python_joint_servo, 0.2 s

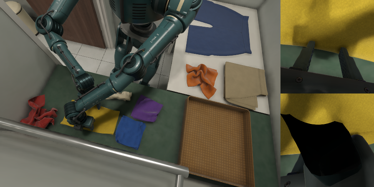R joints 66 15 -91 80 54 -69 55, 512 -7 805, 27 9 -96, 29 -96 0, 48. L joints 74 -10 -106 23 85 -63 -124, 625 28 804, 20 7 -98, -29 96 1, 47. Torso joints 420. Base. Camera 571 290 1530, -33 -13 -93, -48 88 5
right.servo_j([1.148, 0.259, -1.592, 1.401, 0.947, -1.202, 0.953])
right.gripper.move(0.048)
left.servo_j([1.292, -0.172, -1.853, 0.406, 1.486, -1.108, -2.171])
left.gripper.move(0.047)
torso.move(0.420)
base.move(0.000, 0.000, 0.000)

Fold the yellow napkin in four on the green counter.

right.servo_j([1.142, 0.258, -1.594, 1.395, 0.943, -1.196, 0.952])
left.servo_j([1.283, -0.184, -1.850, 0.377, 1.487, -1.103, -2.185])
